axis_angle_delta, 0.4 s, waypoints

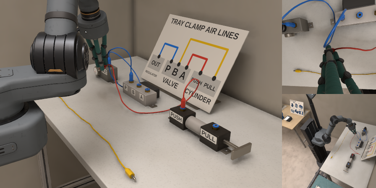R 488 331 974, 25 22 -94, 58 -82 -3, 17. Camera -9 -689 1334, 51 77 -39, 84 -55 0

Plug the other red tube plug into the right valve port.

position: 1.7 -7.5 1.0; rotation: -0.62 -0.54 0.57 25.4; gripper: 0.0
